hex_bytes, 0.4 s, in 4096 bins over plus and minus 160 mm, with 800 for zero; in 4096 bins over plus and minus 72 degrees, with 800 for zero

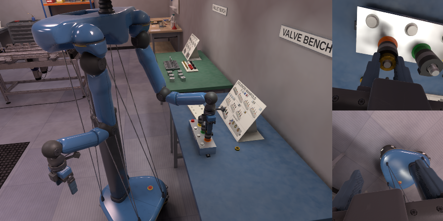R -486 807 685, 0 100 0, -86 0 50, 94. L 238 820 1109, 0 100 0, -14 0 99, 28. Base. Camera 959, -2 52 86, 100 3 0

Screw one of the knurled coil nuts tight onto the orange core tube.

8008008008008008000008008008008008008007E5800800800
